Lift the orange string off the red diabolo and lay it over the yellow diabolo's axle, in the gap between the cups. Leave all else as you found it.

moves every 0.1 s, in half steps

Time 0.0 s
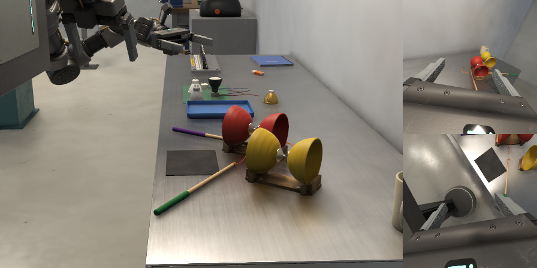C518 R454548517510591540595503468110e462469432 L499560626573508432431503427110e392581665

R500500500500500500493 L500500500500500500493
R504504497 L499502497502500501500
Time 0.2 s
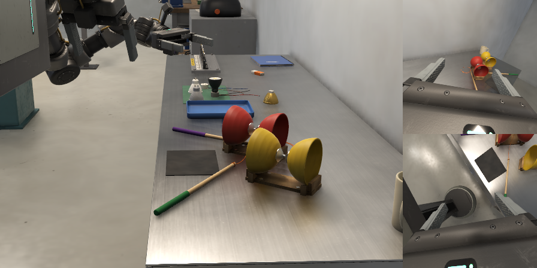C518 R454548517510591540595503468110e462469432 L499560626573508432431503427110e392581665

R512510495503502499486e497502492 L501508494503498504486
R526524489504504497500e503516481 L501518485505496507500
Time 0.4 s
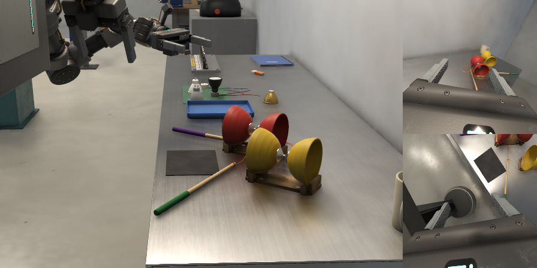C518 R456550517511591540594503467096e462469431 L499561626573510432432502427096e392581665

R540536480507506495492e511540470 L503528477507496513492
R554552474510508494500e521570455 L504538466513494518500
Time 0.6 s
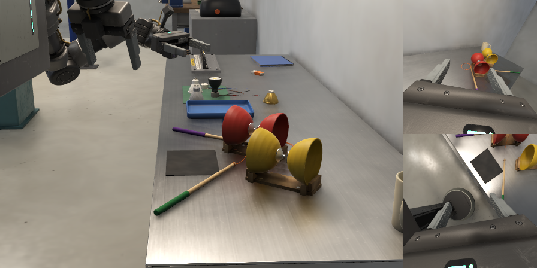C518 R460554515514590542594502466088e463473429 L499564623574515434433501426088e392581665

R567564467513510493491e521590441 L505548460516492522491
R573574463514510491500e516604434 L504556453517490524500
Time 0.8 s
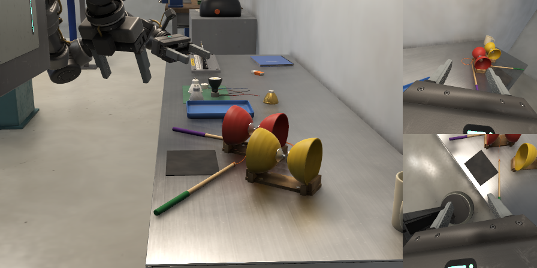C518 R467560512517587546593502462079e466481423 L500569619574524437435501424079e393580665

R569578461516512490491e505612428 L502560452519490525491
R563580460516512490500 L503560450519490528500
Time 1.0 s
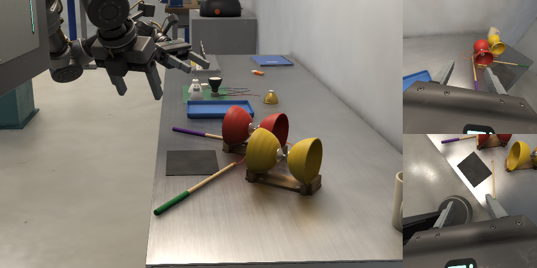C518 R472566509520585548592501460070e466492417 L500574615574532440437500422070e395580666

R559584460516514490491 L501564449521490529491
R555586459516514490500 L502566447520490531500
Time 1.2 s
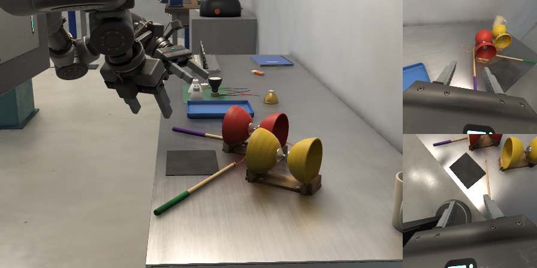C518 R478574505525582552590501456061e465504409 L500580610572543445440499420061e399578667

R552588459517514489491 L502566447521490529491
R551586461517512489500 L503566450521490529500
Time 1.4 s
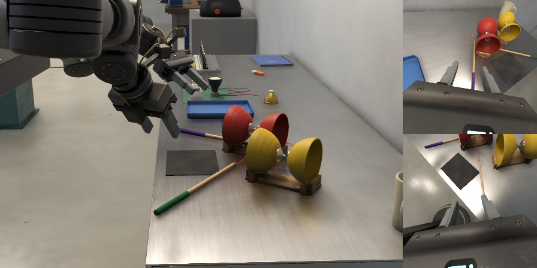C518 R484585500531577556587500451052e461516402 L501588604568556453444499417052e406576668

R550586465516512490493 L502566452520490526493
R545582474514510491500e455592466 L506566458516492522500e579500482
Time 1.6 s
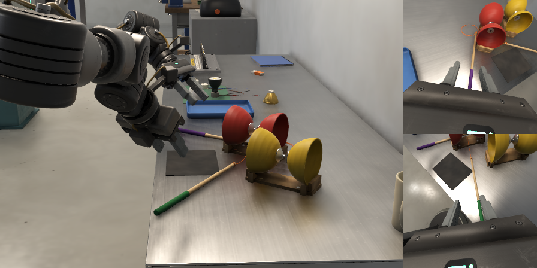C518 R489593497535573558585500448045e456527396 L501595599565564459447500415045e415575667

R538580488510508494500e468578484 L511568465511494517500e560512475
R529570501507506495500e485562499 L515564476507496513500e533512479
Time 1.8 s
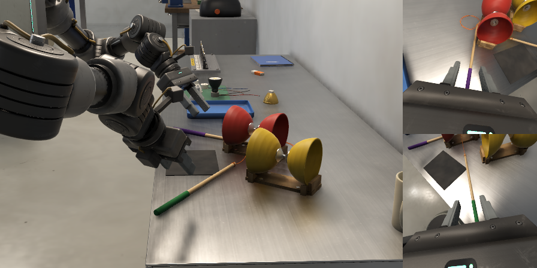C518 R492601496538571559584500446045e453535395 L502601596562569463448500414045e421577665

R520560513 L515558483e510518480
R513544514 L512544490
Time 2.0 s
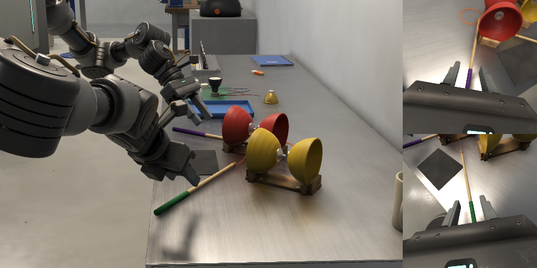C518 R494607497539570560584500445045e452540395 L504607594561571464449500414045e422578663

R506528510 L508530493
R504514506 L506514496
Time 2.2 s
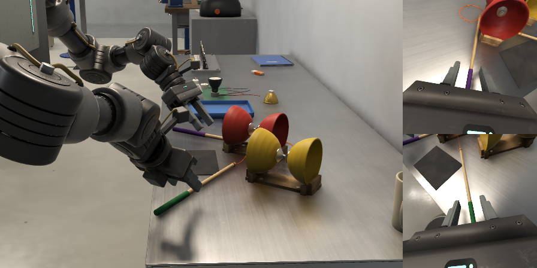C518 R495609498539570560584500445045e453543397 L505609594561570463449500414045e422580661

hold
hold
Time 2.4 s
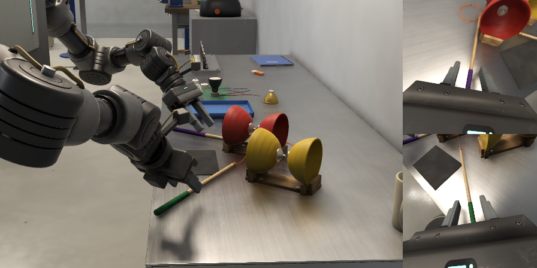C518 R495610498539570560584500445045e453544397 L505610594561570463449500414045e421581661

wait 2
R500500500500500500496 L500500500500500500496
R500502500 L498502499
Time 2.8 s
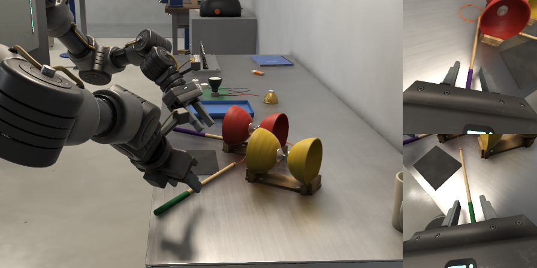C518 R495610498539570560584500445045e453544397 L505610594561570463449500414045e421581661

R497506501500500500492 L498508499500502500492
R496510503 L497510496
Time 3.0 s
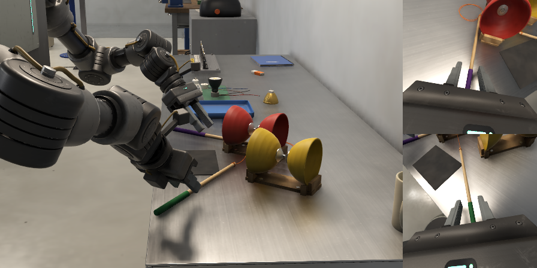C518 R495610498539570560584500445037e453544397 L505610594561570463448500414037e421581661

R497512501500498500497 L497512496500502500497
R499512502 L497512496
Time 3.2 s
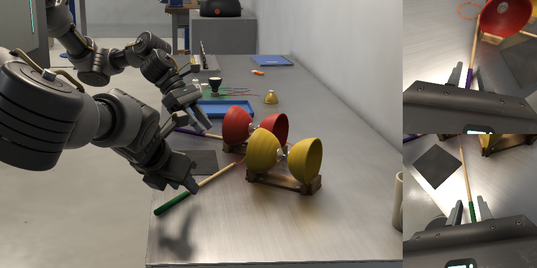C518 R494612498539570560584500446034e453545397 L505612593561570463448500415034e420582660

R498512499 L496512498
R497512501 L498512499
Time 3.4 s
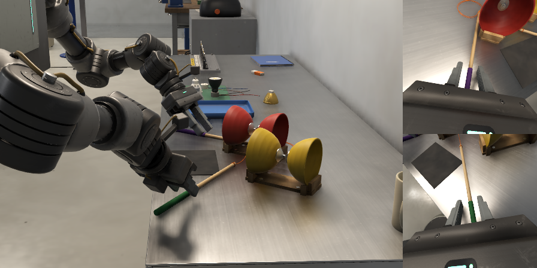C518 R494613499539570560584500446034e452546397 L504613593560570463448500415034e419583660

R500512500 L500510500
R500510500 L500510500
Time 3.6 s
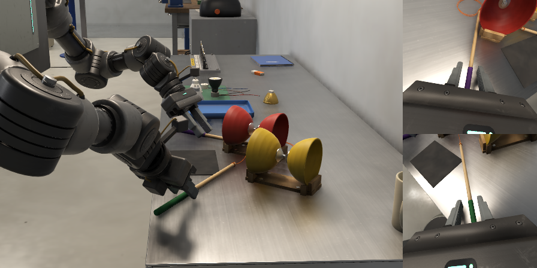C518 R494614499539570560584500446034e452547398 L504614593560570463448500415034e419584659

R500510500 L500510500
R500500500 L500500500
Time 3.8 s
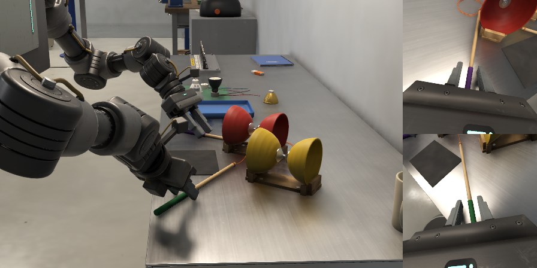C518 R494614499539570560584500446034e452547398 L504614593561570463448500415034e418584659

hold
hold
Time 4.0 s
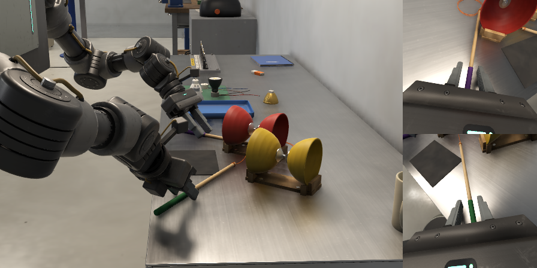C518 R494614499539570560584500446034e452547398 L504614593561570463448500415034e418584659

hold
hold
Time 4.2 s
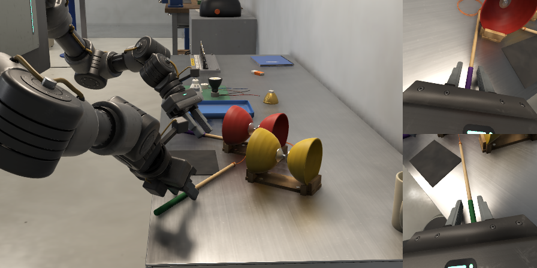C518 R494614499539570560584500446034e452547398 L504614593561570463448500415034e418584659

hold
R500500500500500500466 L500500500500500500466
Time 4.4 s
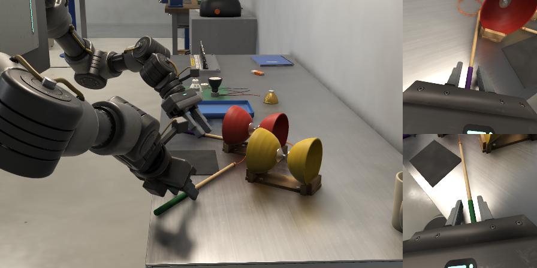C518 R494614499539570560584500446034e452547398 L504614593560570463448500415034e418584659

hold
hold
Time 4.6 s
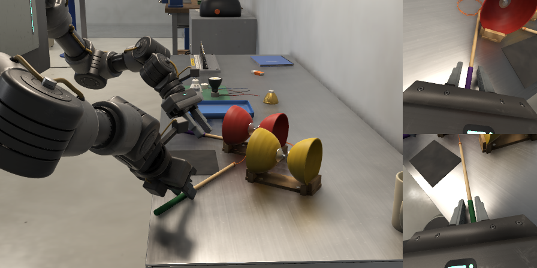C518 R494614498539570560584500446023e452547398 L504614593560570463448500415034e418584659

hold
hold
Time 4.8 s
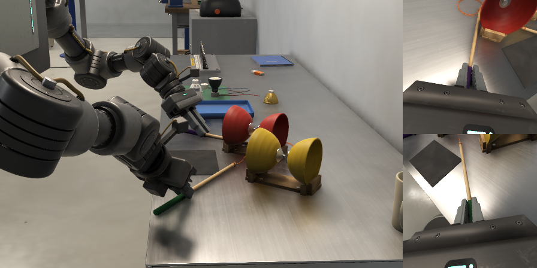C518 R494614498539570560584500446011e452547398 L504614593561570463448500415012e418584659

hold
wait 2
R500492500 L503492504
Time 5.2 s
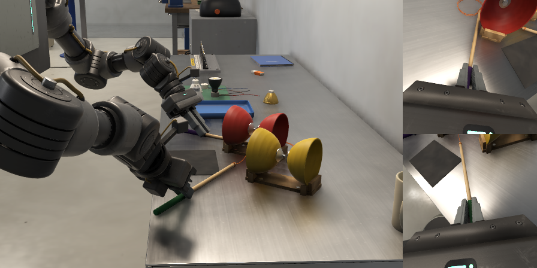C518 R494614498539570560584500446011e452547398 L504614593561570463448500415011e418584659

R498480499 L506480510502500501500
R499462497 L513462518
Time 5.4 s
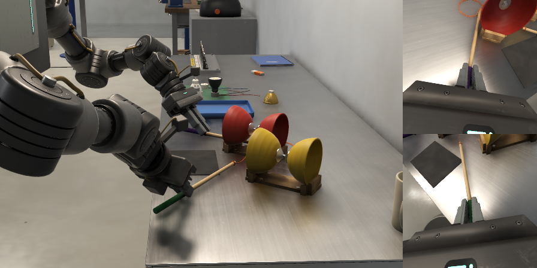C518 R494613499539570560584500446011e452546397 L505613593560570463448500415011e420582660

R498446495 L518444527
R497426489501500498500 L526424533
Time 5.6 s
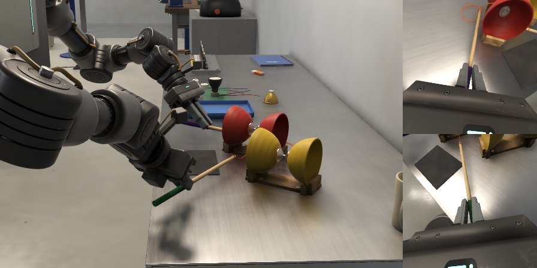C518 R494608498539570560584500446011e452543396 L507608596560571463448500415011e423578662

R495414484 L529408535e547422540
R493406474503502499500 L534398535499500497500e548404543
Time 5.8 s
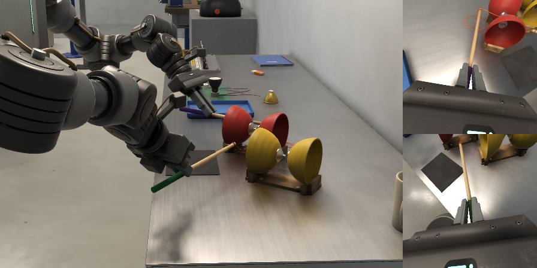C518 R493600497540569560584499446011e452537394 L509599600560571463448500415011e428571666

R492404467504502497500 L535394532e545392543
R494406459504504497500 L538394526e545392534
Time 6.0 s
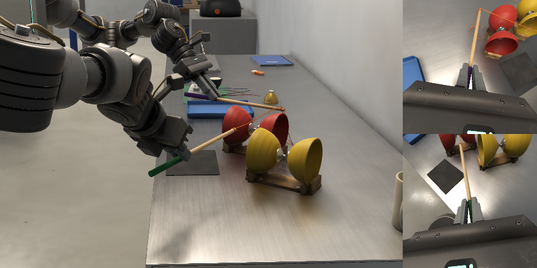C518 R493590494540568561583500445011e450531391 L513589603561570463448501415011e432561670

R498412452504504497500 L544400520e549406518
R507432438504506500500 L555420506e554432501
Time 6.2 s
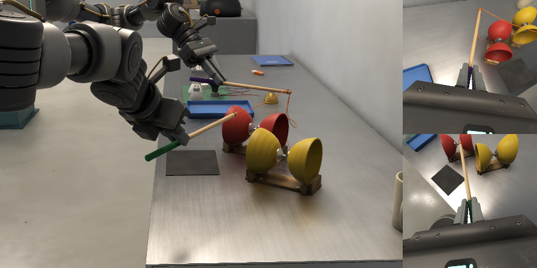C518 R492582489542567561583499444011e446525387 L517579605561570463448501415011e437551673

R517450423503506499500 L569442493498500499500e563450483
R528472406501506498500 L583466475e570466469
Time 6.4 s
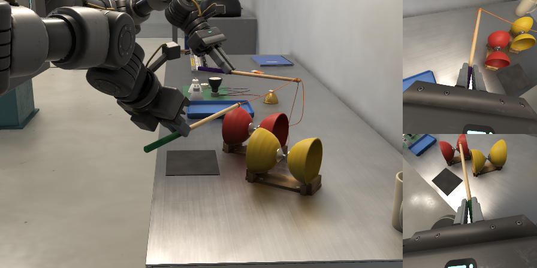C518 R493576482543566561581500442011e439522383 L523573605561570463448500415011e442546671

R536488395501506498500 L591482463e577482454
R536496399502508501500 L587490462501498498500
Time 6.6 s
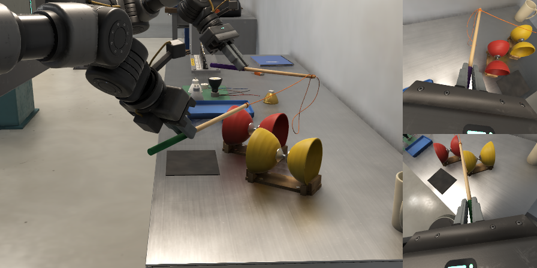C518 R497574472545566560580500440011e432521378 L532571602561570462448500415011e450544667

R530500410500508500500 L575494467
R522500435 L555498476
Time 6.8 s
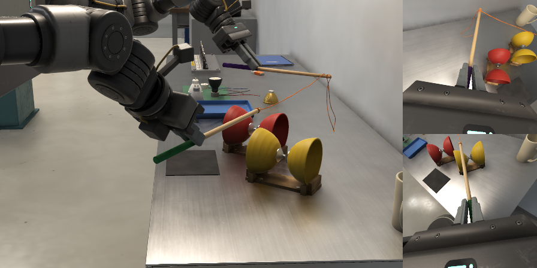C518 R500574463546566559579500438011e426521376 L540570598561570463448500415011e456544662

R514500460 L535500484
R506500483500502500500 L517500493
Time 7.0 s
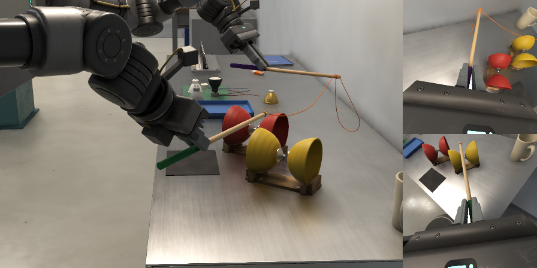C518 R502575458547566559578500438011e424521375 L544570596562570463448500414011e460544660

hold
R500500500
